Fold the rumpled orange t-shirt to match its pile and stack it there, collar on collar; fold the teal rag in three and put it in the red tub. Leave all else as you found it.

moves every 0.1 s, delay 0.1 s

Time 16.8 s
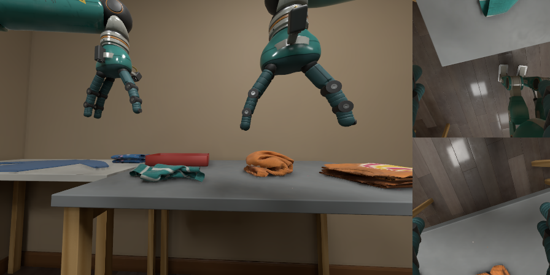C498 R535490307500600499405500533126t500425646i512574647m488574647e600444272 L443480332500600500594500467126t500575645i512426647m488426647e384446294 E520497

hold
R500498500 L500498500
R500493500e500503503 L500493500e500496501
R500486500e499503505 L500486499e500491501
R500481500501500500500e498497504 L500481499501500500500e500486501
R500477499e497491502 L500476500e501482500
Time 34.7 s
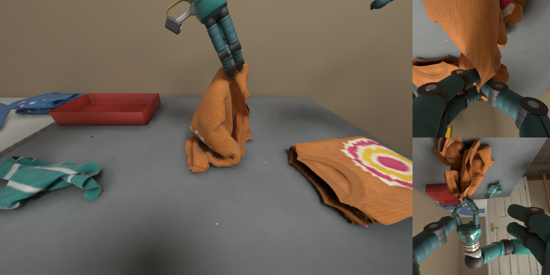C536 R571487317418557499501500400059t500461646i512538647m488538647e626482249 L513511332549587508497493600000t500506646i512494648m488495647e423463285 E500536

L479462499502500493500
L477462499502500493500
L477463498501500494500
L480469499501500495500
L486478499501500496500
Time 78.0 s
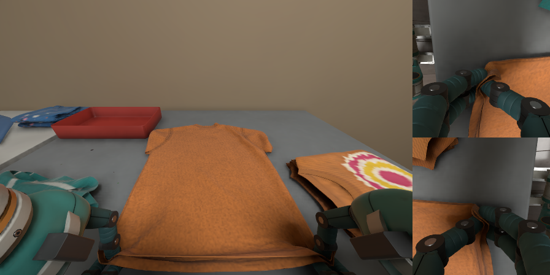C535 R540558268494597524501525403000t500495646i512505647m488504647e612525233 L467559268505597525498475597000t500507646i512499646m488496648e392488267 E500534

hold
hold
hold
hold
hold
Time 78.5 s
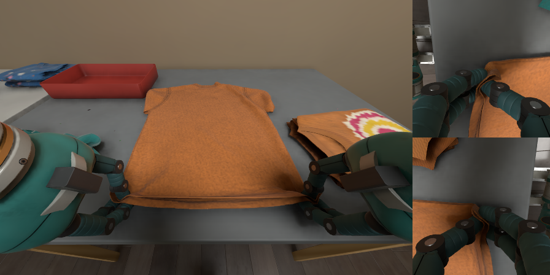C545 R540554270494597524500525403000t500495646i512505647m488504647e612521235 L467555269505597525498475597000t500507646i512499646m488496648e392484269 E500545

hold
Rt500532478i500474485m500474485 Lt500469479i500523486m500528483
Rt500519487i500486491m500487491 Lt500481488i500511492m500515490
Rt500493497i500508498m500509498 Lt500505497i500488499m500492497
Rt500477500i500522500m500522500 Lt500521500i500474501m500479499
Rt500474501i500524501m500525501 Lt500525501i500472501m500475499
Li500479501
Rt500492500i500508500m500508500 Lt500508500i500492500m500491500
Ri500502500 Lt500501500
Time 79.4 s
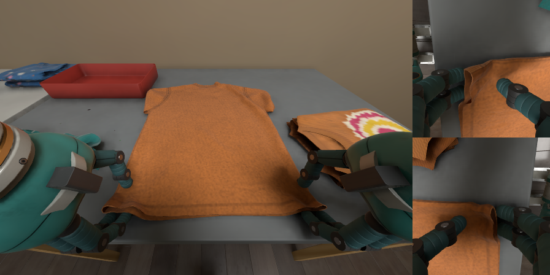C545 R540554270494597524500524403038t500472646i512527647m488526647e612521235 L467555269505597525498475597038t500529645i512473646m488474646e392484269 E500545

Rt500501500i500499500
Ri500499500
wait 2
R500500496497500500500t500499500i500501500 L500500496496501500500t500502500i500498500m500498500
R500498493493501500500e501494509 L500499493492502501500
R500495494488503500500e500489519 L499495494489503501500t500502500
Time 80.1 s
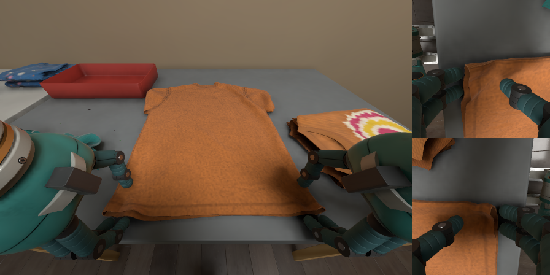C545 R540554269494598521500521402041t500471646i512528647m488529646e612521235 L467555268505598521499479598042t500530645i512471646m488471646e392484269 E500545

R500492497486506499500e497487525 L499491496487506501500
R498485500486509498500e493486530 L500485499487509502500i500499500m500499500
R497479503486511498500e491484532 L500478503488511503500
R497477505487512497500e490482531 L499476505489512502500
R496478506488513497500e491481529 L499478506490513502500
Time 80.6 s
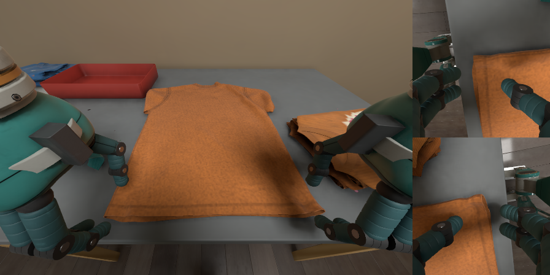C545 R540547268498600497486497401042t500470646i512529647m488529646e609514248 L467547267502600498515501599045t500532645i512469646m488469646e392474272 E500545

R494481506491514498500e492482525 L498480508495515502500
R492486505495515498500e493484521 L497485510501516502500
R488488504497516497500e491484520 L496486516504516501500
R484489505498517497500e488484520 L495486522505517501500
R479490506499517498500e485485521 L493487527506517501500
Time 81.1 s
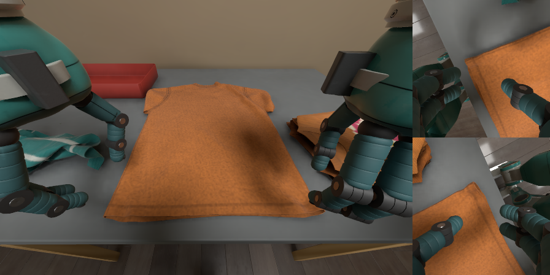C545 R535538271501599485458487410042t500470646i512529647m488529646e604504262 L465537274498600496542504590045t500532645i512469646m488469646e393465273 E500545

R477492505499516498500e483485522 L493489531506517501500
R475492505499516497500e481481524 L492489535505517500500
R472492506499517497500e479477524 L492489537505517500500
R470493505499517498500e477476522 L492491538506517501500
R468494504498517498500e476476521 L492493538506517501500
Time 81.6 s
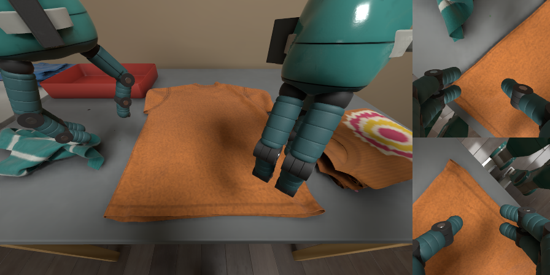C545 R521533273502598482432488428042t500470646i512529647m488529646e594494274 L461531292497600507569497572045t500532645i512469646m488469646e391458272 E500545

R468496503498517498500e475475519 L492495537506517500500
R468497502499517498500e474477517 L493496536506517500500
R467499501500516498500e471487513 L493499534507516502500
R466502500500516497500e467498509 L494502533507516504500
R463504500500516497500e464502507 L495504532508516505500
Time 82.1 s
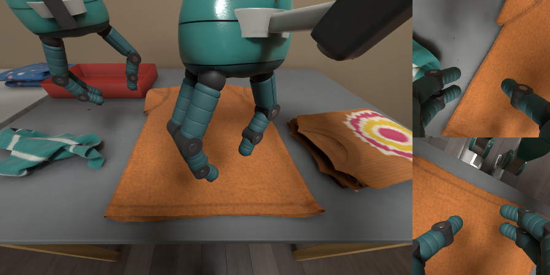C545 R504532274501598480412491453042t500470646i512529647m488529646e580483284 L457529312499598519588492547045t500532645i512469646m488469646e390457271 E500545

R460505500500516498500 L495507532508515505500
R457508499500515498500 L495511531508515505500
R454510500501515497500 L495512533508516504500
R451512500501516497500 L495515533508516504500
R452512499500515498500 L496517531508514505500e506507504
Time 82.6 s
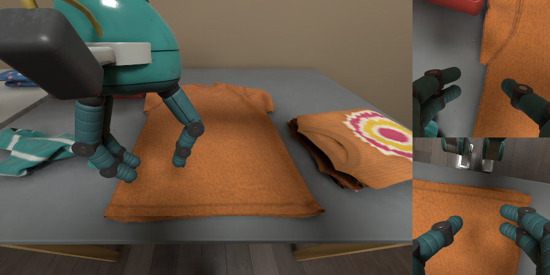C545 R480536274501598480402497481042t500470646i512529647m488529646e557484286 L454534331498594534598496518045t500532645i512469646m488469646e393459273 E500545

R460511499500512498500 L497515526507512504500
R471508500501509499500 L498510519505509503500
R485505500501505500500 L498506509
L500502503501501500500
R500500500 L501500500
